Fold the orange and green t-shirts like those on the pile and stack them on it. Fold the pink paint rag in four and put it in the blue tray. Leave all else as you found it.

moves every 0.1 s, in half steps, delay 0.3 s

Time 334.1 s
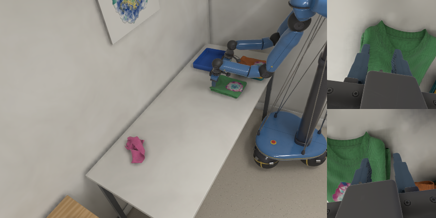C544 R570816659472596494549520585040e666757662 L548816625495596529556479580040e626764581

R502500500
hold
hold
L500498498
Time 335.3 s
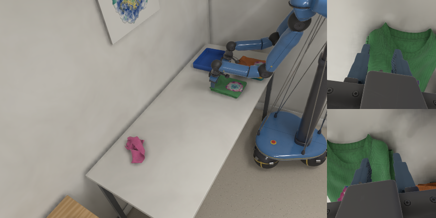C544 R570817658472596493550520584040e666756662 L548816624495595529557479579040e626764581

R502526500 L498526498500500498500
R504520500500500500500 L500520500
R502510500 L502510500
hold
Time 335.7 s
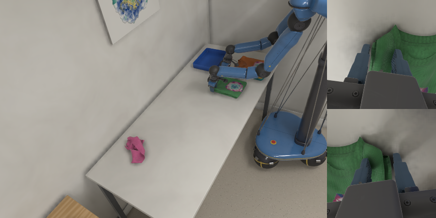C544 R570827659472595487550525583040e665756663 L547827623500595531556474579040e622763581

hold
R498510496500500498460 L506510504500500498460
R497510492 L507510509
R493510489 L509510511
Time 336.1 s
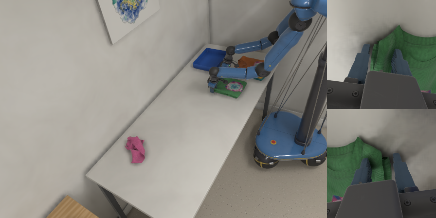C544 R570827659472595488549525583040e664755663 L547827623500595531557475579040e622763581

R491510485 L511508515
R489508485 L511508515
R491504489 L507504513
R498506496
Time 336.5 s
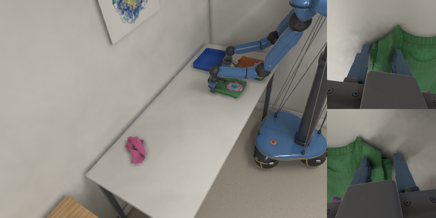C544 R570828659473596489550524583029e663754663 L547828624499595530557476579034e623763581

hold
hold
hold
hold
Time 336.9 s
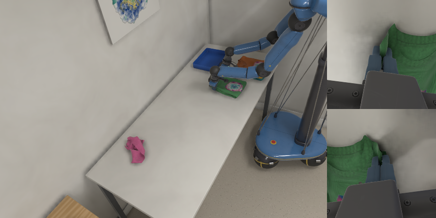C544 R568828656472595488550525583005e662754662 L549828626500595531556474579007e624763582

hold
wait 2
R502492500489496507500 L500490500512502495500
R502476498479494516500 L502476500525506488500
R500468498474494520500 L504468498529506484500
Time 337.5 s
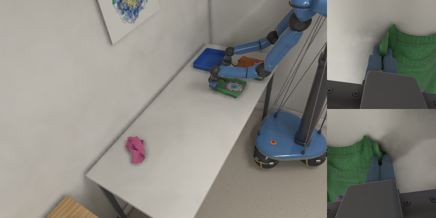C544 R568828656472595488550525583005e662754662 L549828626500595531556474578007e624763582

R502464498474494522500 L504464498529506484500
R504466498474494522500 L506464496529508486500
R506468496474492522500 L506466496529508486500
R506468494474492520500 L506468496529506486500
